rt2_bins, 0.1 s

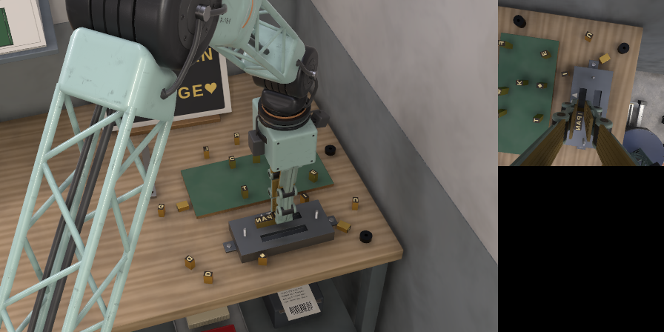R 797 138 58, 0 0 -100, -59 -81 0, 15. Base. Camera 30 -366 1077, 57 43 -70, 59 -81 -1

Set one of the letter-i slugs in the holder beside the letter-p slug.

0 127 128 126 128 128 128 255 128 128 128
